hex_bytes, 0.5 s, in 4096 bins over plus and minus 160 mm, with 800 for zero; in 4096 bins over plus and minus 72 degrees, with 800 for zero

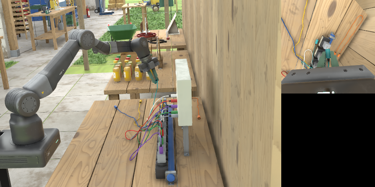R 46 582 2035, 33 94 -3, 85 -28 45, 14. Base. Camera 794, -2 31 95, 100 7 0

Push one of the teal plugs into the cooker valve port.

4156E38FB75F4D3490FFF800800800
